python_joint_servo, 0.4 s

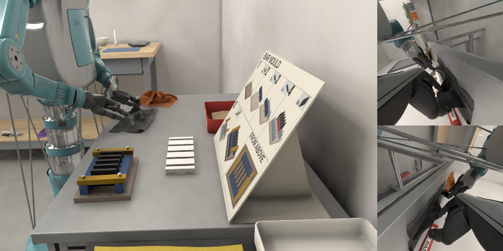R joints 14 57 -92 124 -71 -51 29, 270 -152 47, 88 -12 -46, 13 99 -1, 20, tips 15 22 124, 16 72 126, 7 43 72. L joints -1 33 -65 116 -45 -25 -12, 294 2 47, 88 -11 -46, 11 99 -4, 21, tips 15 -22 124, 15 -72 125, 6 -43 73. Torso joints 371. Base. Camera 501 -1216 383, 0 94 -34, 100 -1 -3
right.servo_j([0.243, 0.999, -1.603, 2.171, -1.243, -0.884, 0.509])
right.gripper.move(0.020)
right.move_thumb(0.015, 0.022, 0.124)
right.move_index(0.016, 0.072, 0.126)
right.move_middle(0.007, 0.043, 0.072)
left.servo_j([-0.010, 0.570, -1.143, 2.030, -0.791, -0.439, -0.214])
left.gripper.move(0.021)
left.move_thumb(0.015, -0.022, 0.124)
left.move_index(0.015, -0.072, 0.125)
left.move_middle(0.006, -0.043, 0.073)
torso.move(0.371)
base.move(0.000, 0.000, 0.000)

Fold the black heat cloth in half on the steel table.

right.servo_j([0.240, 1.085, -1.610, 2.286, -1.127, -0.851, 0.481])
right.gripper.move(0.021)
right.move_index(0.015, 0.072, 0.125)
right.move_middle(0.007, 0.043, 0.074)
left.servo_j([0.060, 0.657, -1.225, 2.160, -0.577, -0.574, -0.279])
left.move_index(0.015, -0.072, 0.126)
left.move_middle(0.006, -0.044, 0.073)
